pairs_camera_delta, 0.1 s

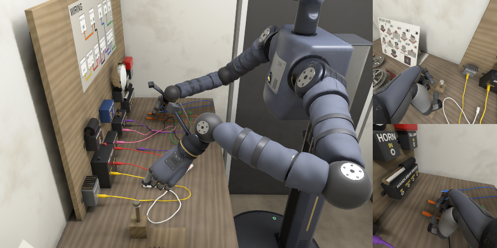R -167 -61 1538, -52 70 48, 11 -50 86, 10, tips 18 29 107, 18 65 108, 6 43 75, -10 40 66, -21 39 60. L -82 147 832, -28 49 82, 68 -50 53, 11, tips 18 -29 106, 18 -65 108, 6 -43 74, -10 -40 66, -21 -39 60. Base. Camera 781, 1 -86 -51

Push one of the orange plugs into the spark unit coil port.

R: position x=-11 y=+2 z=+11 rotation rx=+0.0 ry=+0.4 rz=+0.2 grip=+1 index index_x=+0 index_y=+0 index_z=+0 middle middle_x=+0 middle_y=+0 middle_z=-1 ring ring_x=+0 ring_y=+0 ring_z=+0 little little_x=+0 little_y=+0 little_z=+0 | L: position x=+0 y=+0 z=+0 grip=+1 thumb thumb_x=+0 thumb_y=+0 thumb_z=+0 index index_x=+0 index_y=+0 index_z=+0 middle middle_x=+0 middle_y=+0 middle_z=+0 ring ring_x=+0 ring_y=+0 ring_z=+0 little little_x=+0 little_y=+0 little_z=+0
